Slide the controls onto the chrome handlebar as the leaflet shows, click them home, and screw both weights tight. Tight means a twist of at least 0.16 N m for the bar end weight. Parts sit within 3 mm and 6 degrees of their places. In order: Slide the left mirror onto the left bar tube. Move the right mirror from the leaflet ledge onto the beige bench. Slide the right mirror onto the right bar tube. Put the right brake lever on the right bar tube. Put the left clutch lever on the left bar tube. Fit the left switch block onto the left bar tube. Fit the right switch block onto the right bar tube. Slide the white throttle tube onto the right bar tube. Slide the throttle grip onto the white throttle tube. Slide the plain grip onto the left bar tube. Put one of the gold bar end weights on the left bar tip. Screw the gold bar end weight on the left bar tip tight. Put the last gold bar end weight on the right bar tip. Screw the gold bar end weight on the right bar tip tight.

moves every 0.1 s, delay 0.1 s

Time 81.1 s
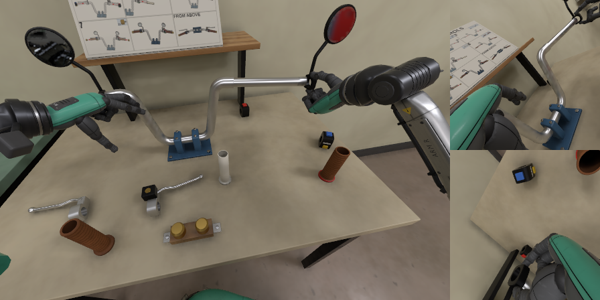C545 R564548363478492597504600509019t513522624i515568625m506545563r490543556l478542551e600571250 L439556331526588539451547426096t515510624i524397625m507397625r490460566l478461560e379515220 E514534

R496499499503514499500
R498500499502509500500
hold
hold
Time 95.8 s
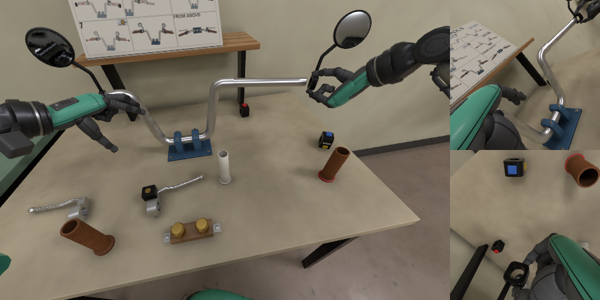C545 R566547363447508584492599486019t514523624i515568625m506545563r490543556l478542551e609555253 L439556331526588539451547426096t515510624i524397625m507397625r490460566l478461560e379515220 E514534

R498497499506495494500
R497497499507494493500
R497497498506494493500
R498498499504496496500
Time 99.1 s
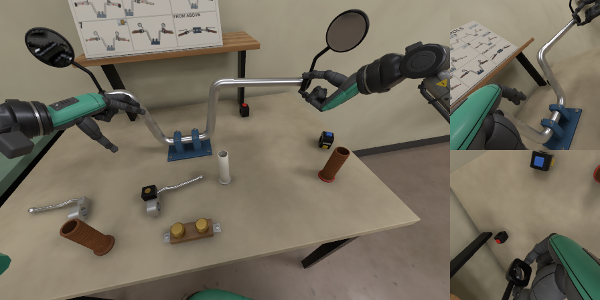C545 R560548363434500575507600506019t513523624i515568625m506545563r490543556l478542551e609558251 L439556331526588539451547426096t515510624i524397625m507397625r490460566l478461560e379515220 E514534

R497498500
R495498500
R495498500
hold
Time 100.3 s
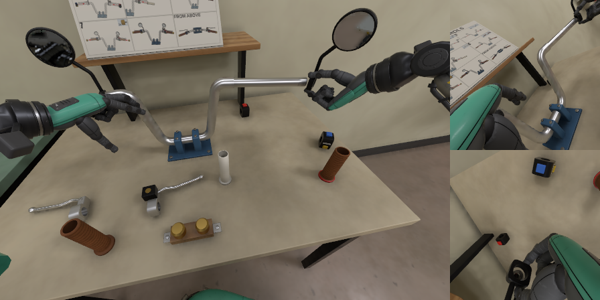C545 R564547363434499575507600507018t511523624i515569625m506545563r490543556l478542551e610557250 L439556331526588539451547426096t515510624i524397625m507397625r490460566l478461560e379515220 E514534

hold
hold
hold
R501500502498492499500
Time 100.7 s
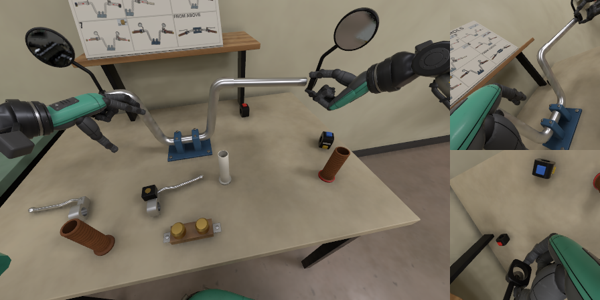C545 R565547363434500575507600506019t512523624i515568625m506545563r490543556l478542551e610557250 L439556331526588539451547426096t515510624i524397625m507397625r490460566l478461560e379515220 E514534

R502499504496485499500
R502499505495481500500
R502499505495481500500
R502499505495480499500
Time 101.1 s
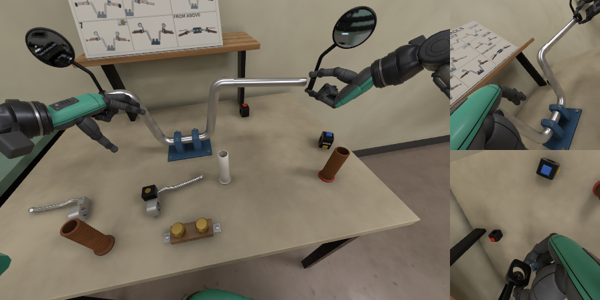C545 R565547364422503562506600503019t512523624i515568625m506545563r490543556l478542551e607554255 L439556331526588539451547426096t515510624i524397625m507397625r490460566l478461560e379515220 E514534

R501499505496481499500
R501499505496482500500
R501499504496484500500
R500499502497489499500
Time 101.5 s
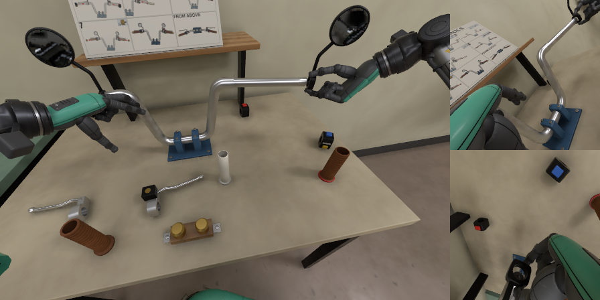C545 R565547365408506539506600498019t512523624i515568625m506545563r490543556l478542551e600546266 L439556331526588539451547426096t515510624i524397625m507397625r490460566l478461560e379514220 E514534

hold
Rt505531489i505468487
hold
R501499500
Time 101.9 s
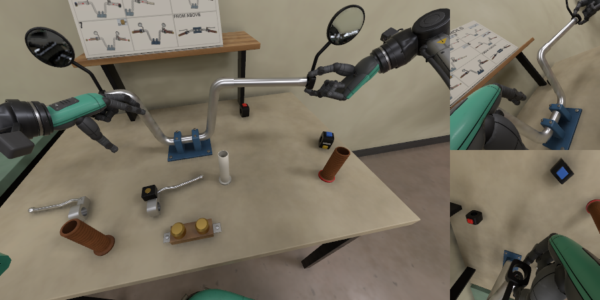C545 R565547365405507529506600496019t513523624i516569626m506545563r490543556l478542551e595540270 L439556331526588539451547426096t515510624i524397625m507397625r490460566l478461560e379514220 E514534

R499499499501501500500t507530490
R498498498501501501500
R498498497501501501500
R498498498501501501500t510529490i499467486
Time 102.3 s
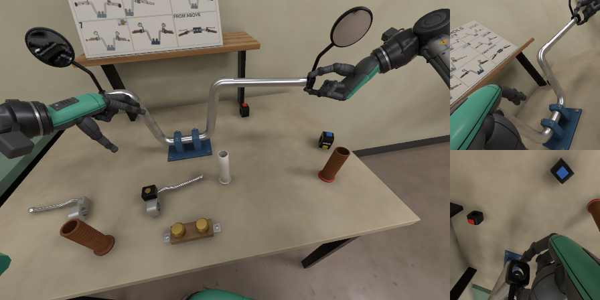C545 R564547365405506530506600497017t511524623i521569626m506545563r490543556l478542551e597542269 L439556331526588539451547426096t515510624i524397625m507397625r490460566l478461560e379515220 E514534

hold
hold
Rt508530490i502468487
hold
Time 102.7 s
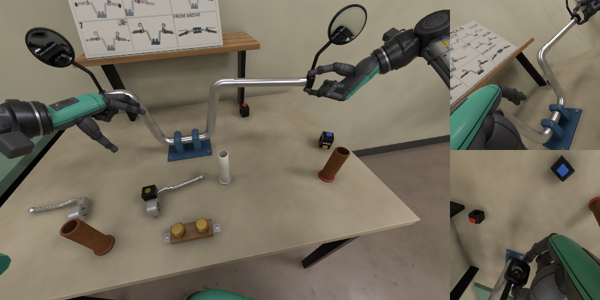C545 R564547364405505531505600498019t517523624i517569626m506545563r490543556l478542551e597543268 L439556331526588539451547426096t515510624i524397625m507397625r490460566l478461560e379515220 E514534

Rt501531489
R500500499500499499500
R499500498500497499500t497530490
R499499498500496498500
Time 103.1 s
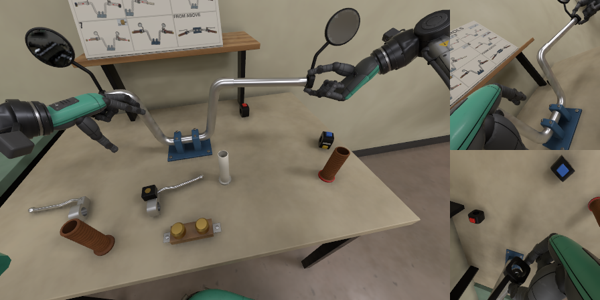C545 R564547364405506531505600498018t522523624i515568625m506545563r490543556l478542551e597543269 L439556331526588539451547426096t515510624i524397625m507397625r490460566l478461560e379515220 E514534

R499499498500496498500t496530489
R499499499
hold
hold
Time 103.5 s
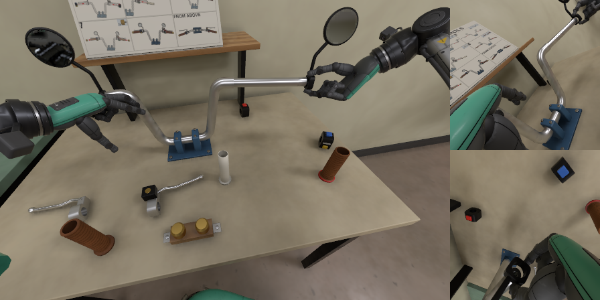C545 R563547363404507526507600498019t519523624i514569625m506545563r490543556l478542551e596541270 L439556331526588539451547426096t515510624i524397625m507397625r490460566l478461560e379515220 E514534

hold
Rt499530490
R499498500
R497498500501501499500
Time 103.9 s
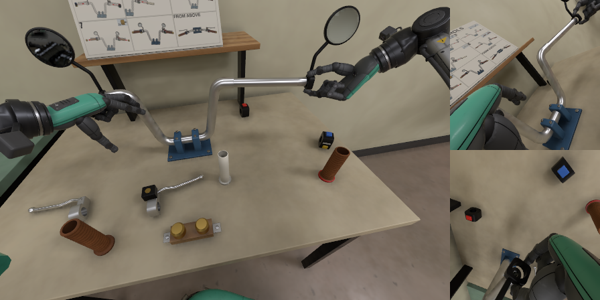C545 R563547364404507526507600498019t517523624i514569625m506545563r490543556l478542551e596541270 L439556331526588539451547426096t515510624i524397625m507397625r490460566l478461560e379515220 E514534

R496498500
R496499500t499530490i506468487
R496499500
R494500500
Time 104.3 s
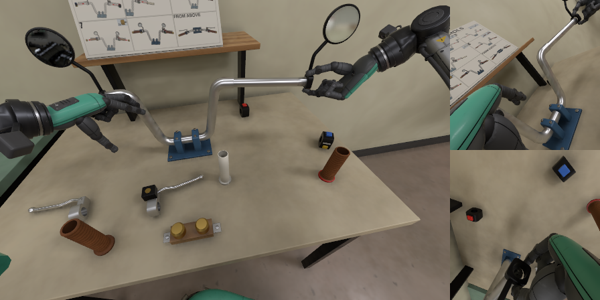C545 R562547364404508527508600498019t515523624i514569625m506545563r490543556l478542551e596541270 L439556331526588539451547426096t515510624i524397625m507397625r490460566l478461560e379515220 E514534

R493499500
R492498499
R491498499
R500499499
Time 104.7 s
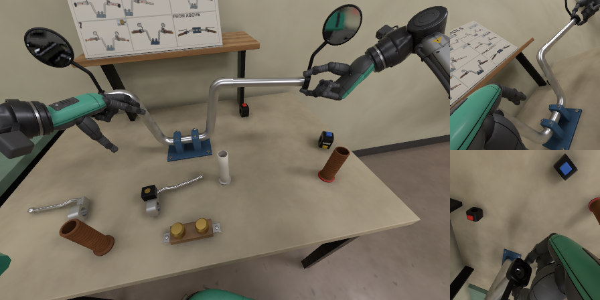C545 R560547364404508528508600498019t515523624i514569625m506545563r490543556l478542551e595542269 L439556331526588539451547426096t515510624i524397625m507397625r490460566l478461560e379515219 E514534

hold
hold
R500498499
hold
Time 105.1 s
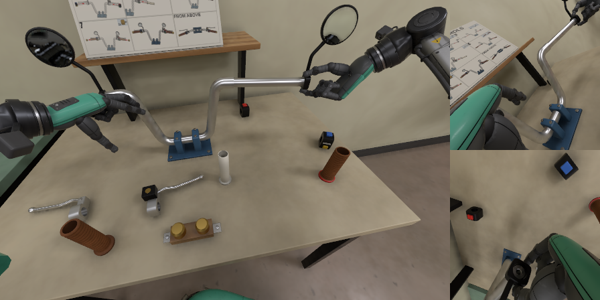C545 R561547364404508527508600498019t514523624i514569625m506545563r490543556l478542551e596542270 L439556331526588539451547426096t515510624i524397625m507397625r490460566l478461560e379515219 E514534

hold
R499499499501499500500
R498499499504499501500
R496499499506499501500t500530490
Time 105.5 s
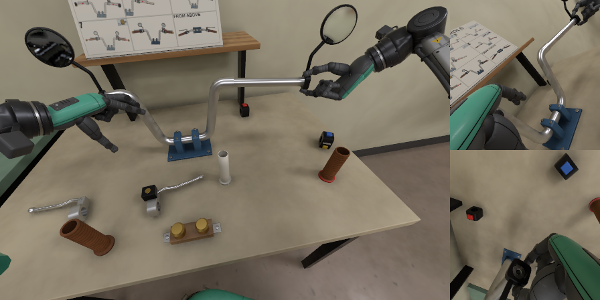C545 R561547364404508527508600499019t514523624i514569625m506545563r490543556l478542551e595542270 L439556331526588539451547426096t515510624i524397625m507397625r490460566l478461560e379515219 E514534

R494499499
R493498500
R492498499
R492498499
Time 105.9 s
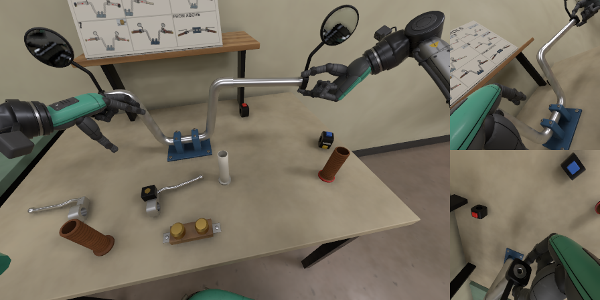C545 R559547364404506526507600504019t514523624i514569625m506545563r490543556l478542551e596544269 L439556331526588539451547426096t515510624i524397625m507397625r490460566l478461560e379515219 E514534

R493499499
R495498499
R497498499
hold
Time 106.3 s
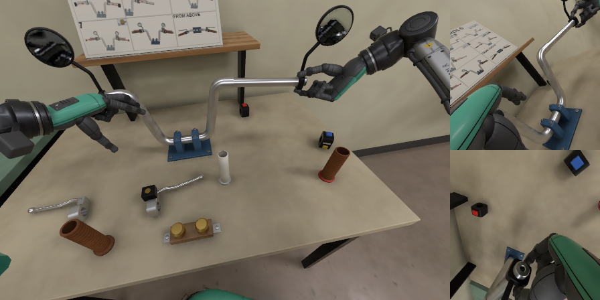C545 R557547364404506526507600504019t513523624i514569625m506545563r490543556l478542551e595544269 L439556331526588539451547426096t515510624i524397625m507397625r490460566l478461560e379515219 E514534

hold
hold
R499498497501507500500
R498498496502514500500
R499498495502519501500
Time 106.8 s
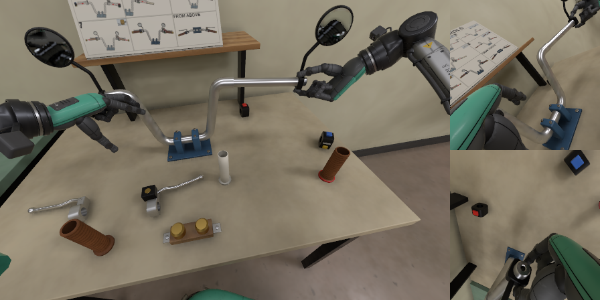C545 R556547364405506532507600504019t513523624i514569625m506545563r490543556l478542551e599548266 L439556331526588539451547426096t515510624i524397625m507397625r490460566l478461560e379515219 E514534

R499498494501519501500
R498498494501520501500
R498498494502520501500
R498498494502520502500
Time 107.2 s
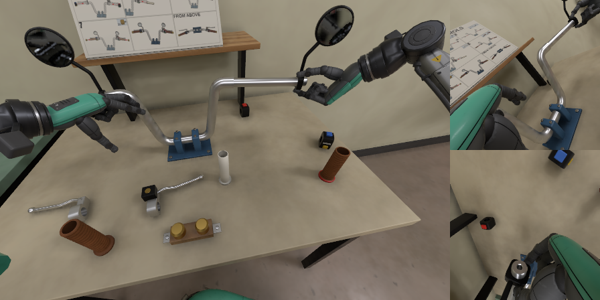C545 R556547364416505554508600503019t513524624i514569625m506545563r490543556l478542551e604552259 L439556331526588539451547426096t515510624i524397625m507397625r490460566l478461560e379515219 E514534

R498498494502519501500
R497498494502518501500
R497498495501516501500
R498497496501510501500
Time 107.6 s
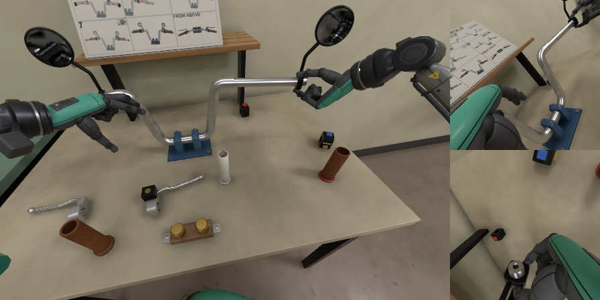C545 R556547364433502574508600504018t513524624i514569625m506545563r490543556l478542551e608555254 L439556331526588539451547426096t515510624i524397625m507397625r490460566l478461560e379515219 E514534

hold
hold
R500499499
hold
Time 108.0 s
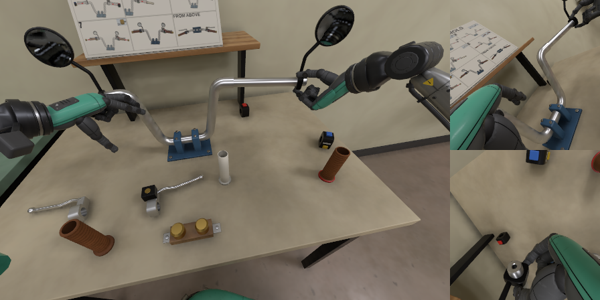C545 R556547364440501580507600504018t513524624i514569625m506545563r490543556l478542551e609556253 L439556331526588539451547426096t515510624i524397625m507397625r490460566l478461560e379514219 E514534

hold
hold
R500499499
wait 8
R500499499500500500500t501517496i503481495
Rt500502500i500498500
Rt500499500i500501500
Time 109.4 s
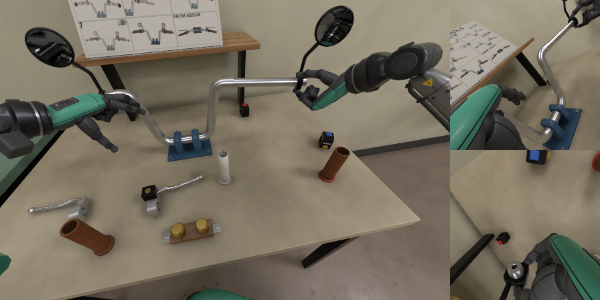C545 R556547364439501580507600504019t512523624i514569625m506545563r490543556l478542551e609556253 L439556331526588539451547426096t515510624i524397625m507397625r490460566l478461560e379515219 E514534

Rt500499500i500501500
Rt500498500i500501500
R500500500t500498500i500501500
Rt501496500i501504499m500499504r500498502l500499502
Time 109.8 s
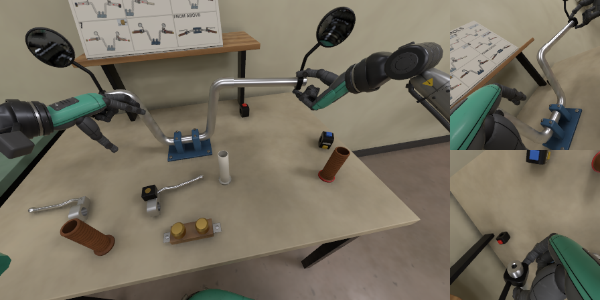C545 R556547364440501580507600504023t512521624i514572626m506545563r490543556l478542551e609556253 L439556331526588539451547426096t515510624i524397625m507397625r490460566l478461560e379515220 E514534

Rt502497500m500499506r500498506l500499503
Rm500500506r500500505l501497504
Rm500500506r500500503l501499505
R500499499500501501500t501500500i500500501m500499505r500500502
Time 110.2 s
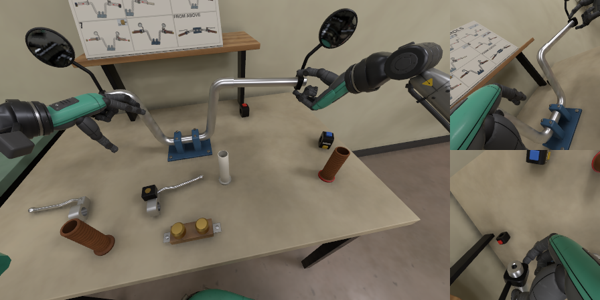C545 R556547364440501580507600504027t514518624i515576625m506544568r490541561l478540554e609556253 L439556331526588539451547426096t515510624i524397625m507397625r490460566l478461560e379515220 E514534

R501498498501503504500m500499504r500500502l500501503
R502498497501505507500i500499500r500500502l500500502
R502499498501506508500r500500502
R502500500501505506500r500500502
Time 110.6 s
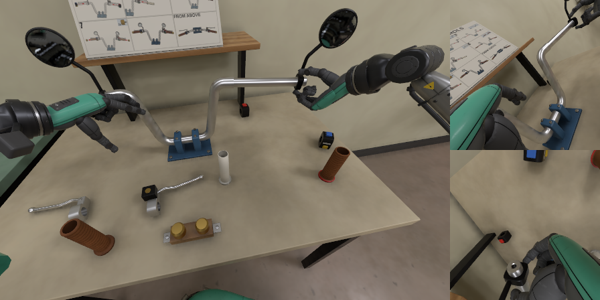C545 R557547364443497582502600505027t515518624i515576626m506544574r490541563l478540558e609557252 L439556331526588539451547426096t515510624i524397625m507397625r490460566l478461560e379515220 E514534

Rl501500501
R501500500500501501500r500499501
Rr500499501
hold
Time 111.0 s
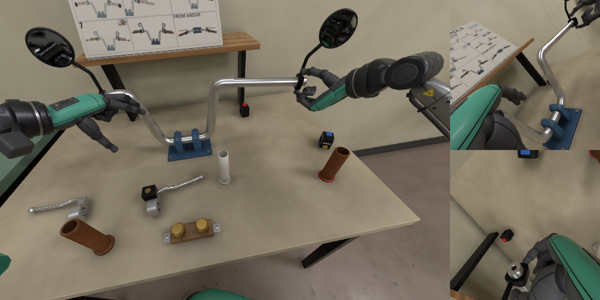C545 R557547364447494584497600505027t515518624i515575625m506544574r490541565l479539560e609559251 L439556331526588539451547426096t515510624i524397625m507397625r490460566l478461560e379515220 E514534

Rt500504500i500495500
hold
Rt500504500i500501500
Rt500504500i500501500
hold
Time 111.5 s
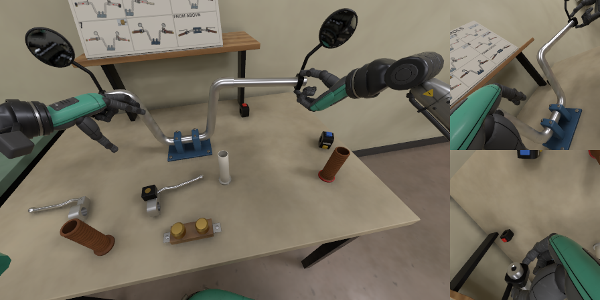C545 R557547364447494585497600505022t515522624i515574625m506544574r490540566l479539560e609559250 L439556331526588539451547426096t515510624i524397625m507397625r490460566l478461560e379515220 E514534

Rt500503500
Rt500503500
hold
Rt501503499i501494499
Rt501515496i502482496m500500498r500500498l500500498
Rt503527491i504471491m500500497r500500497
Rt503530489i504469490m500500497r500500497l501500497
Rt503531489m500500497r500500497
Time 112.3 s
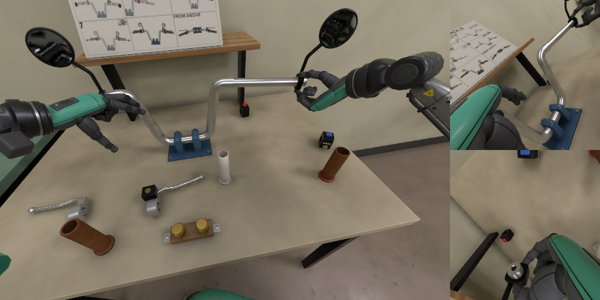C545 R557547364447494584497600505017t515526624i516572625m506544571r490540564l479539558e609559250 L439556331526588539451547426096t515510624i524397625m507397625r490460566l478461560e379515220 E514534

Rt503530489m500500497r500500497l501500497
Rm500500497r500500497
Rm500500497r500500497l500500498
Rm500500497r500501497l500500498
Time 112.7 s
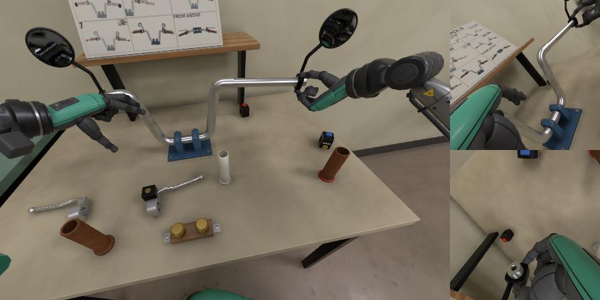C545 R557547364447494584497600505016t515527624i516572625m506544568r490540560l479539555e609559250 L439556331526588539451547426096t515510624i524397625m507397625r490460566l478461560e379515220 E514534

hold
Rm500500497r500501498l500501498
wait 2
Rm500501499r499501499l500501499
hold
R499499500
Rr500502499l500501499
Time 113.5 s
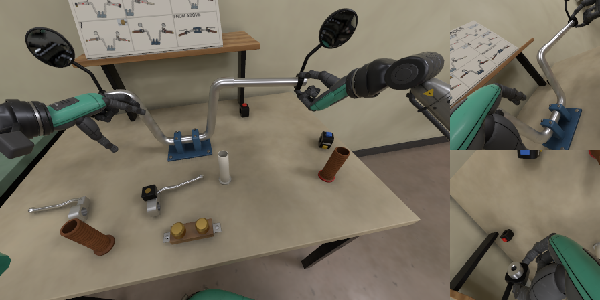C545 R557547364447494585497600505017t515527624i516572625m506545563r490542556l478541551e609559250 L439556331526588539451547426096t515510624i524397625m507397625r490460566l478461560e379515220 E514534

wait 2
R499499501499500499500
R499499501497499497500
R498498501495499495500
R498498501494499495500
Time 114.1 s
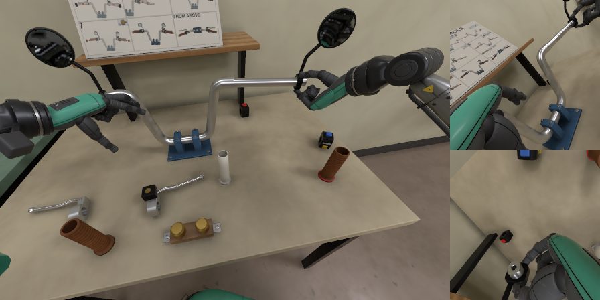C545 R557547364446497584499600503017t515527624i515572625m506545563r490543555l478542551e609558252 L439556331526588539451547426096t515510624i524397625m507397625r490460566l478461560e379515220 E514534

R497498501495499496500
R496499501
R494500501499500499500
R493500501
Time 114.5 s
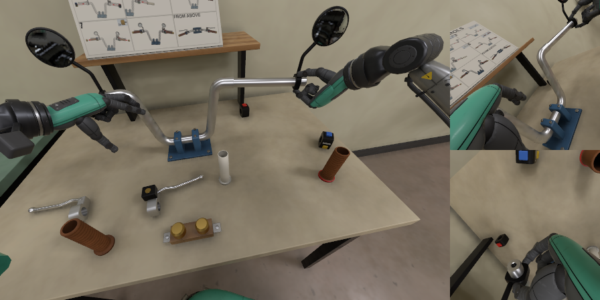C545 R556546364445504584503600497016t515527624i515572625m506545563r490543555l478542551e608555255 L439556331526588539451547426096t515510624i524397625m507397625r490460566l478461560e379515220 E514534

R494500501
hold
hold
hold
R489500501500500499500
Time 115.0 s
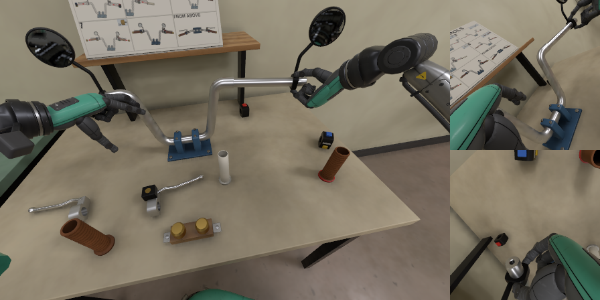C545 R554547364446505584504600497017t515527624i515572625m506545563r490543555l478542551e607555256 L439556331526588539451547426096t515510624i524397625m507397625r490460566l478461560e379515220 E514534

R477500502
R469500502
R468500502
R467500502
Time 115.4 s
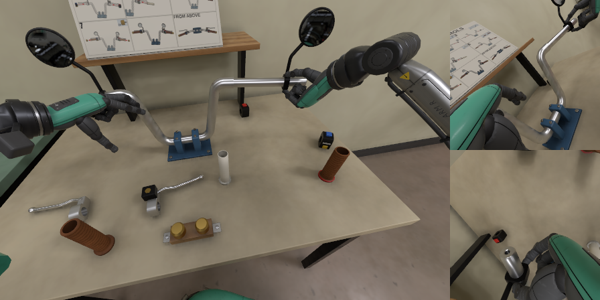C545 R547547365446505584504600497017t516527624i515572625m506545563r490543555l478542551e604555259 L439556331526588539451547426096t515510624i524397625m507397625r490460566l478461560e379515220 E514534

R467500502
R467500502
R468500502
R468500502
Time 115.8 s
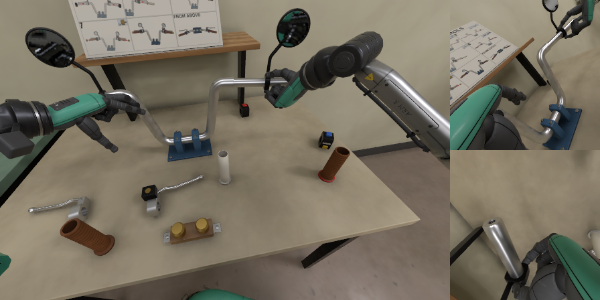C545 R533547366446505584504600497017t516527624i515572625m506545563r490543555l478542551e598554264 L439556331526588539451547426096t515510624i524397625m507397625r490460566l478461560e379515220 E514534

R468500502
R470500502
R474500502
R484500501
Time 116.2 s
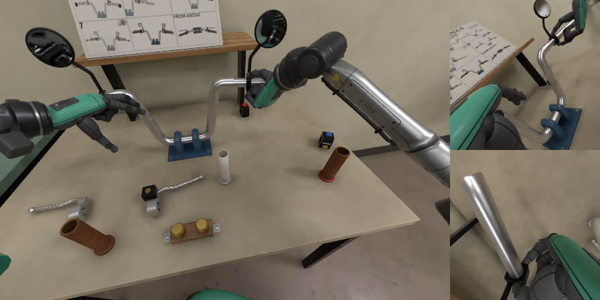C545 R520547367446505584505600497017t516527624i515572625m506545563r490543555l478542551e591554269 L439556331526588539451547426096t515510624i524397625m507397625r490460566l478461560e379514220 E514534

hold
hold
hold
R499500500t504538483i506461484
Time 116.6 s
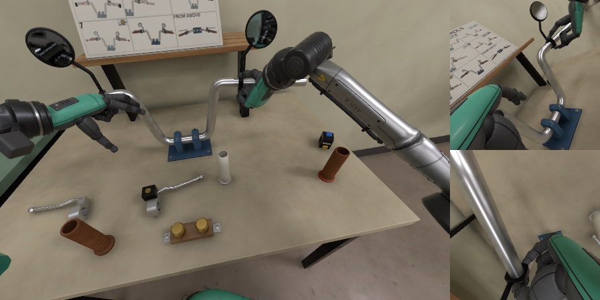C545 R516547368446505584504600497017t516527624i515572625m506545563r490543555l478542551e588553271 L439556331526588539451547426096t515510624i524397625m507397625r490460566l478461560e379515220 E514534

R497500500t504540481i506460482
R496500500i507459482
R496500500
R496500500
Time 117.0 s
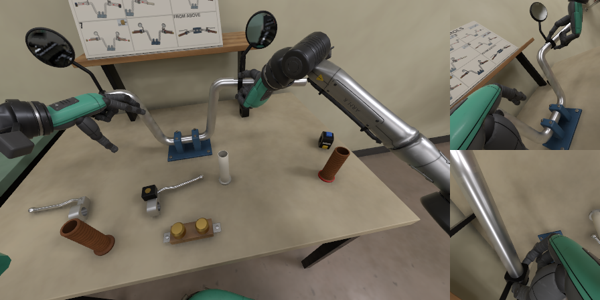C545 R515547368446505584504600497016t517527624i515572625m506545563r490543555l478542551e588553271 L439556331526588539451547426096t515510624i524397625m507397625r490460566l478461560e379515220 E514534

R496501500
hold
hold
hold
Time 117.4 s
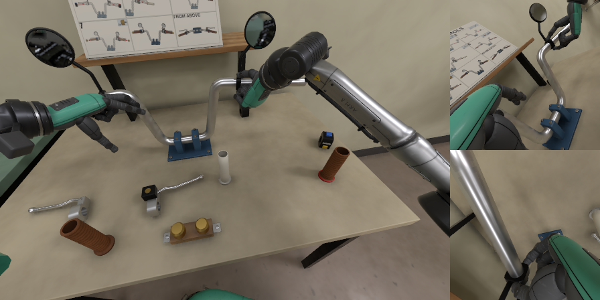C545 R514547368446505584504600497016t517527624i514572625m506545563r490543555l478542551e587553271 L439556331526588539451547426096t515510624i524397625m507397625r490460566l478461560e379515220 E514534

R497501500
R496501500t502540481
R494501500
R494501500
R494501500
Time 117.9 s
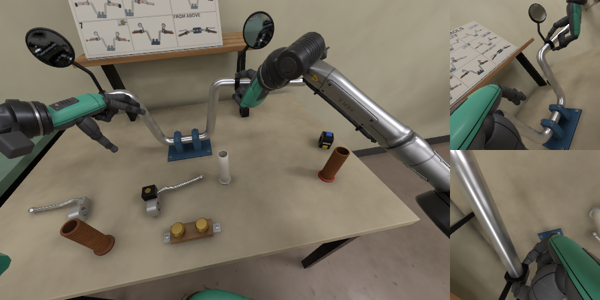C545 R513547368446505584504600497016t517527624i514572625m506545563r490543555l478542551e586553272 L439556331526588539451547426096t515510624i524397625m507397625r490460566l478461560e379515220 E514534

R494500500
R492501500
R491501500t500540481i507459481
R490501500
